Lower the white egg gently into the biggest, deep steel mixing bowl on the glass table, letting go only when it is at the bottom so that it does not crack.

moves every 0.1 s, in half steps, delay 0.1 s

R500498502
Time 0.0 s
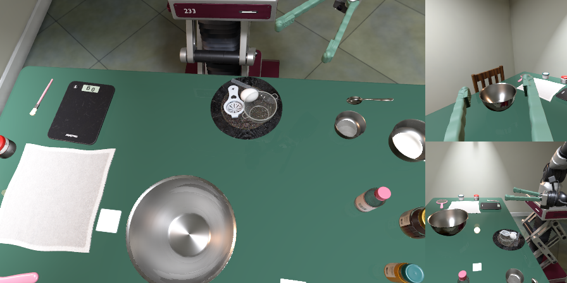C566 R528614347432507427427493568096e551529416

R499506506504498499500
R494518509513496496500
R490530510522494494500
R488540510528492491500
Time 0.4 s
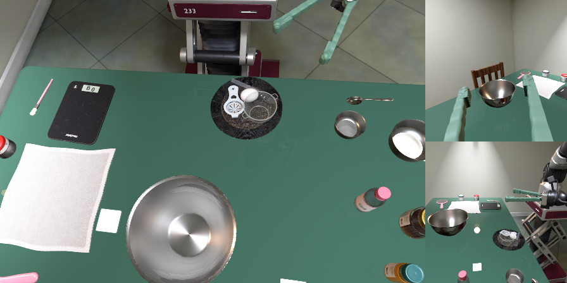C566 R526618348434515426425489565096e549527415

R487546512533490490500
R489548512534488491500
R490548510535488489500
R490550508535490489500
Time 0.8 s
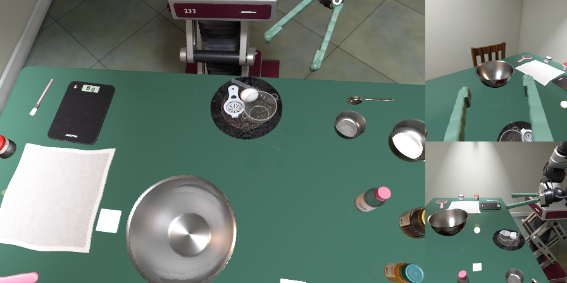C566 R524628350442538428419480555096e541521414

R490548508535488489500
R490548508535488489500
R490548508535488489500
R490550508535486489493
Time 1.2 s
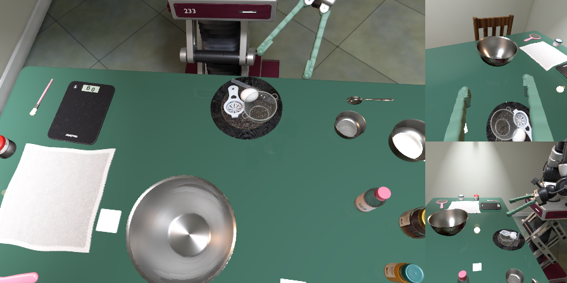C566 R521639351453560435412475541096e533517410

R490550508533486488500
R490550510533486488487
R489548512533486488500
R487550514533486488493
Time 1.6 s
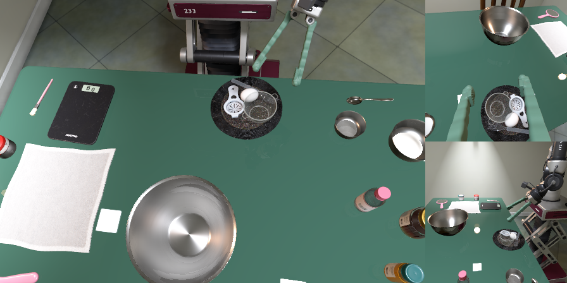C566 R519650353465578448407475525082e525515405

R484550517533486486500
R484552521533486486495
R481552525531484488500
R478554530531484488500
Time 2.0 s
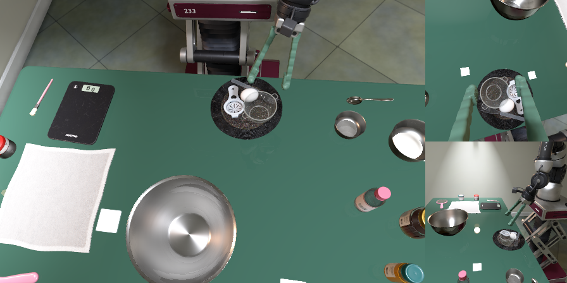C566 R516661356478591465402480509070e517516398

R475556536531484486500
R471558543531484486500
R466556550531484486500
R462556558531484486500
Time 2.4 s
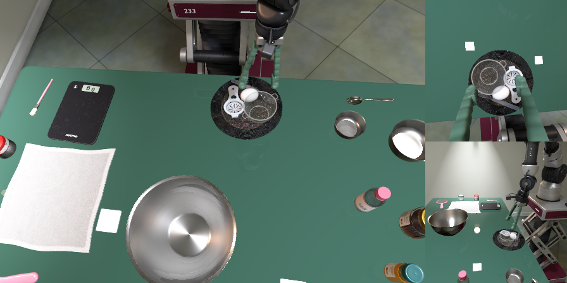C566 R510673364491598485401490493070e506521386

R467548555525488487500
R473538546518492489500
R481526533511494494500
R490512518
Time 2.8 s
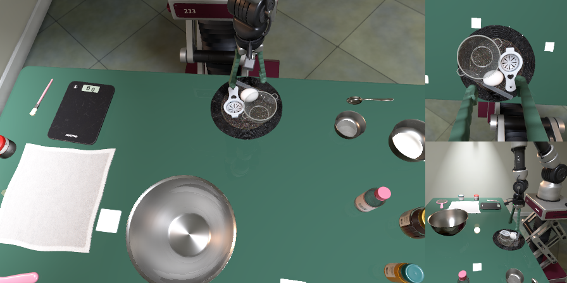C566 R505681373500600499401499484070e492528376

R496504509502500500500
hold
hold
hold
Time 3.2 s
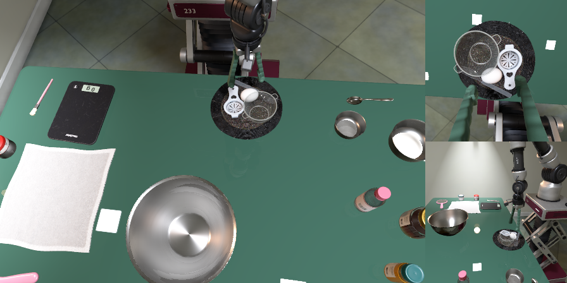C566 R505681373500600500401500484070e493528376

hold
hold
R498502510
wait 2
R500508508
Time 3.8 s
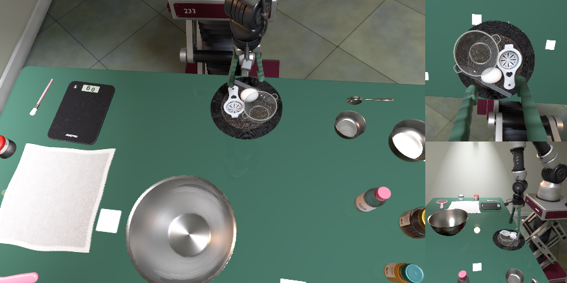C566 R504681373500600499401500484070e493528376

R505522507498500500500
R511540508494498499500
R511558508492498498500
R511566506491498496500
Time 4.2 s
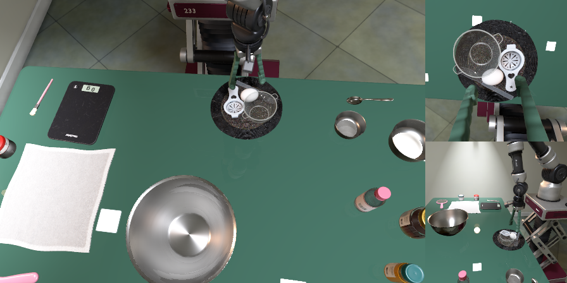C566 R506686373500600497401499483070e486539367

R507558504
R504542503
R502528502
R499520504
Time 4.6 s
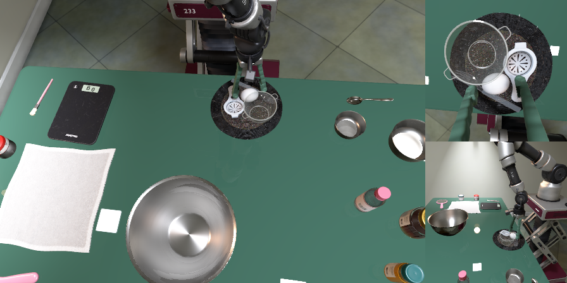C566 R508698373502600493402501483070e481553358

R499512504
R499504504
hold
R499500506500500500483
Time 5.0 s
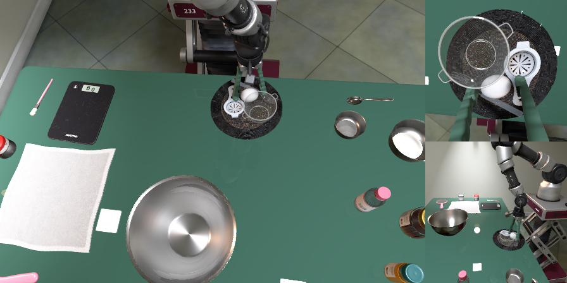C566 R508700373502600493401501483070e480555357

hold
hold
R501500504
hold
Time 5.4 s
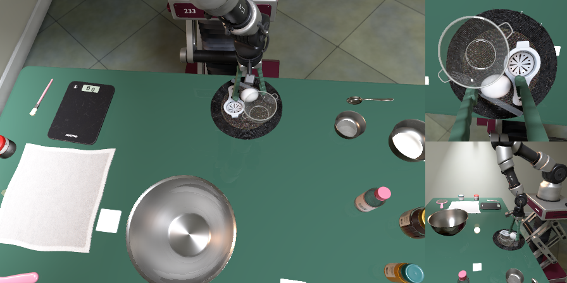C566 R508700373502600493401501483066e480555357

hold
R499498506
R498490508500500500496
R497480514502500500500
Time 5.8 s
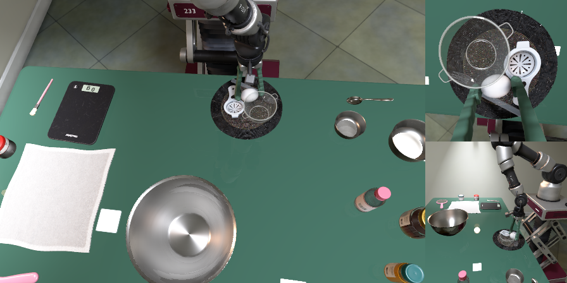C566 R508699373502600493401501483056e480554358

R496468520506500501500
R495456524507500504500
R495442524511500504500
R494438521515500505500e598404572
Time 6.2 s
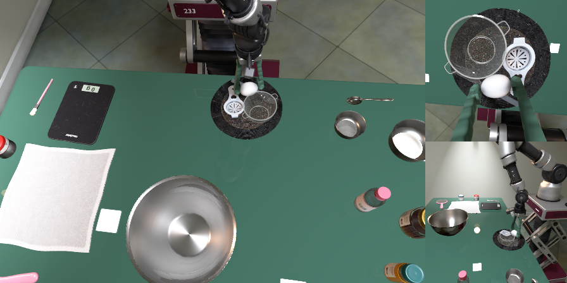C566 R507691376501600497402500483056e485541365

R499446516514500503500e608422572
R502460509508502502500e601450559
R501482506e573482531
R498498508e547504507
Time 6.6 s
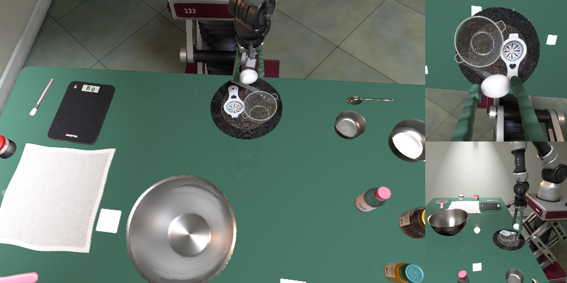C566 R507680378499600505401500483056e499527378

Re532514494
hold
R496504509
R491490492494500499500
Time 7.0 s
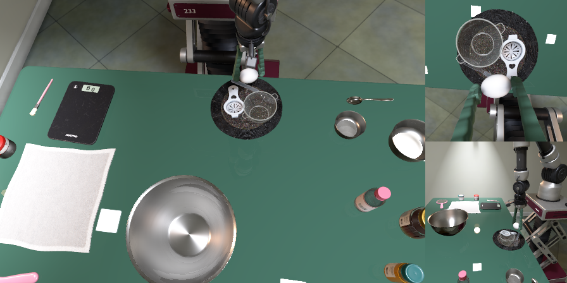C566 R507680378499600506401500483056e501527378

R485474471488502498500
R477458451480504496500
R471450431474504495500e460470527
R467454420470504496500e438482514
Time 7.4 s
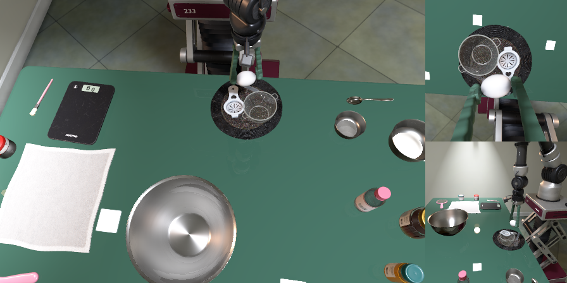C566 R503672368501600495401500485056e493518386

R463458409466506495500e414494503
R462464405464506495500e402510491
R461470400465506493500
R461478400465506493500
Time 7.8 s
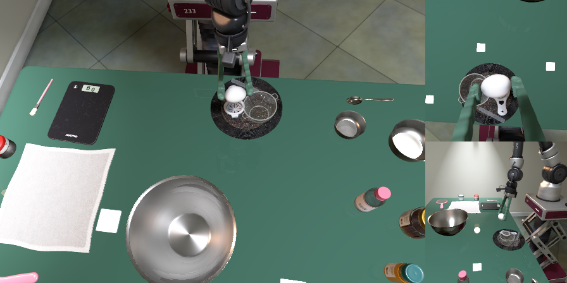C566 R494663348502596471401499489056e472517389

R461486400464506495500
R461490400464506495500
R459494400466506495500e402572460
R458496402470504496500e393584465
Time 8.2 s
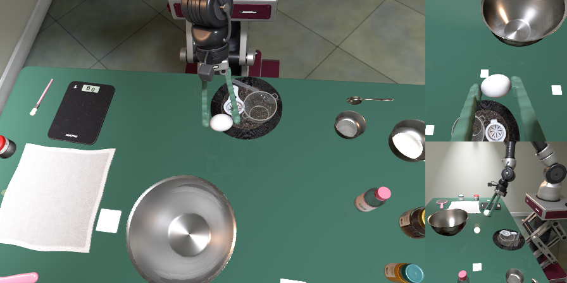C566 R485660326503585448400500493056e453526385

R458498402474504497500e400588468
R458498402482502497500e434574471
R460498402e478550469
R462504403500500500500e512536460
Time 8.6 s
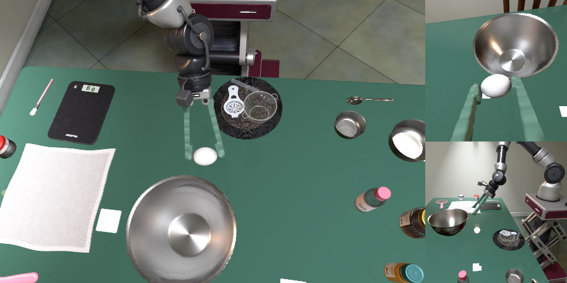C566 R475660304503576436400501496056e438537383

R463512407504500501500
R465530411508500502500
R469546418512500500500
R477564430514500501500
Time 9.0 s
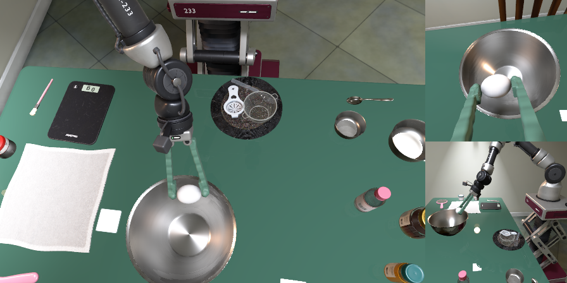C566 R466664283503580440400501495056e446543374

R485578444514500503500
R492588460512500502500
R497590473510502502500
R499580484
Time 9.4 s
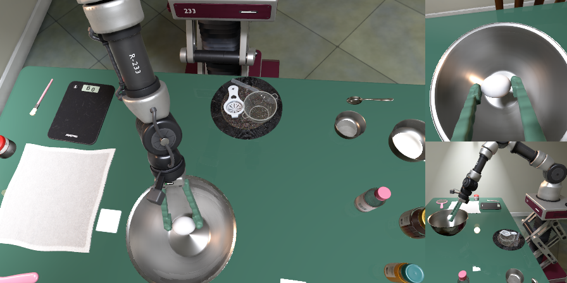C566 R462682271504586448400501495056e460557360

R500564490502500502500
R498550498
R500538500
R498530502
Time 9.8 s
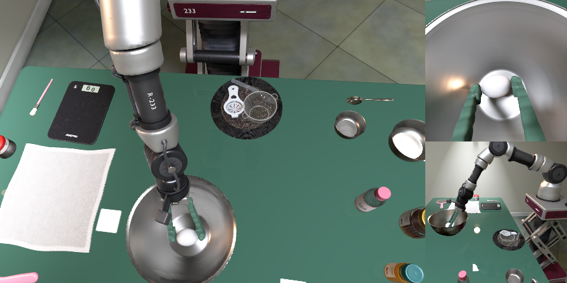C566 R462695267503587450400500495056e462567355

R497522504
R499518506
R499514506
hold
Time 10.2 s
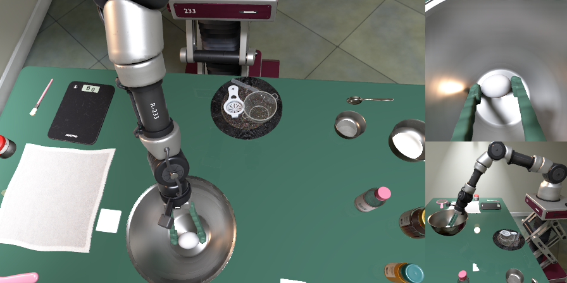C566 R462699266503586450400500495056e461571354

R496508509
hold
hold
R496508509500502500519
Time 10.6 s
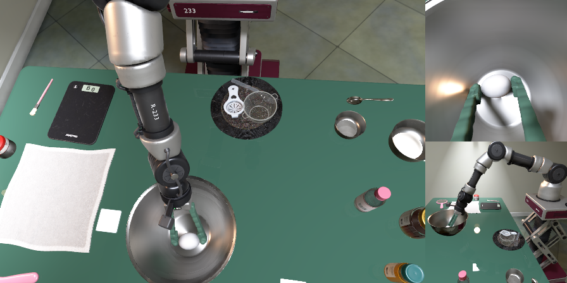C566 R462699266503586450400500495056e461571354

hold
hold
hold
R498490512
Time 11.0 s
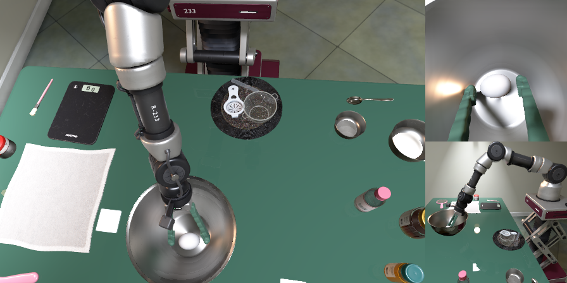C566 R462700266502586450400500496075e461571354

R497472516
R496446522498500500509
R496422530
R494410540495502497514
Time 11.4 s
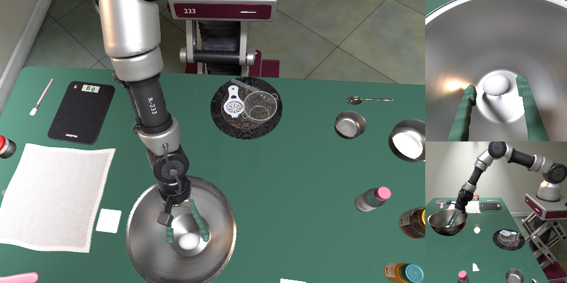C566 R462691268502586449400500495084e460561358

R495406544490502498500
R492408549488500498500e455452540
R494412550486500497500e459458543
R497424544488500498500e473466535
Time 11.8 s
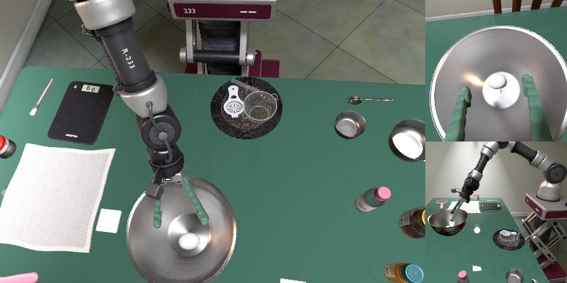C566 R461670276502581442400500496095e446545372

R499442535e492478521
R500462522498500498500e505490503
R500486512e515506487
Re519516477
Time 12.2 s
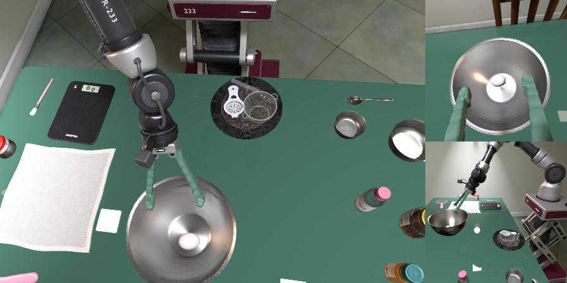C566 R461659282503579438400500496095e442539379

R499502504500500500500
hold
hold
hold
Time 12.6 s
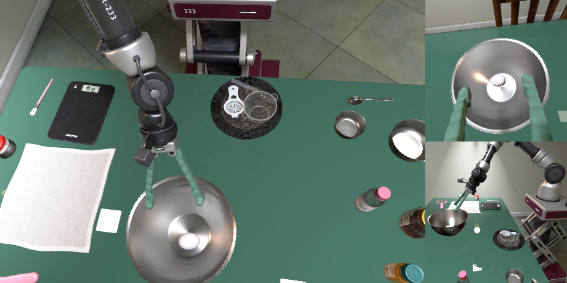C566 R461659282503579438400500496095e442539379

hold
hold
hold
hold
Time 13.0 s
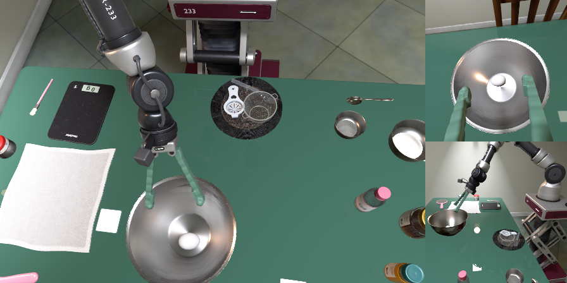C566 R461659282503579438400500496095e442539379

hold
hold
hold
hold
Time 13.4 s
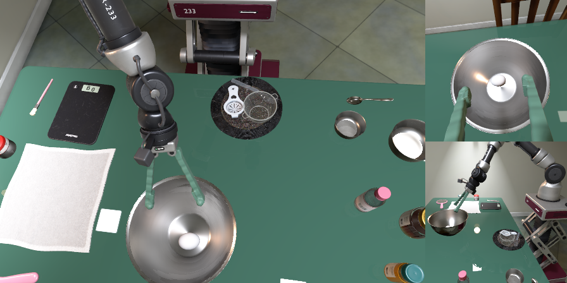C566 R461659282503579438400500496095e442539379

hold
hold
hold
hold
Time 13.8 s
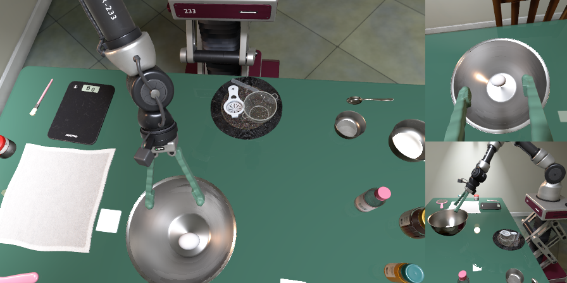C566 R461659282503579438400500496095e442539379

hold
hold
hold
hold
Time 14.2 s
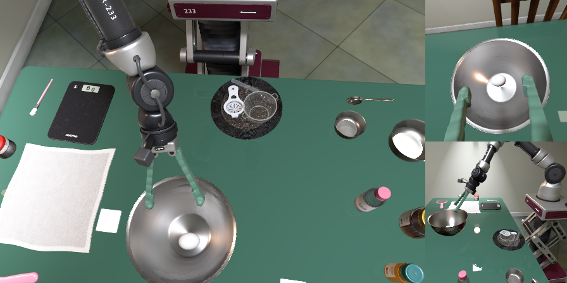C566 R461659282503579438400500496095e442539379

done
